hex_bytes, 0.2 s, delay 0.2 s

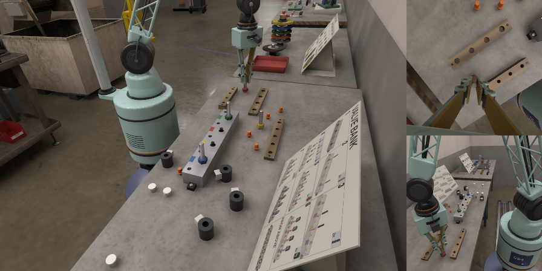R 177 505 1160, 0 100 0, -91 0 -41, 14. Base. Camera 582, -4 59 81, 100 7 0

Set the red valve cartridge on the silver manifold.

81781C6B87FF8006D4FFF800800800
